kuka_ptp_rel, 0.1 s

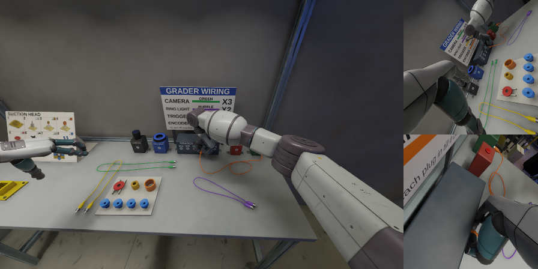R joints 94 13 -81 67 71 -103 151, 797 34 921, -1 41 -91, -16 -90 -40, 0, tips 23 42 132, 27 69 135, 8 56 79. L joints 10 49 43 121 84 -83 -44, 515 537 1117, 38 6 -92, -66 71 -23, 119, tips 21 14 152, 30 -130 154, 6 -130 154. Torso joints 505. Base. Camera 185 3 1492, 82 3 -57, 4 -100 0

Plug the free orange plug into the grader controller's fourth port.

R: PTP_REL {A1 0.05, A2 -0.16, A3 0.02, A4 -0.47, A5 -0.06, A6 0.07, A7 -0.30}
R: GRIP(0.0)
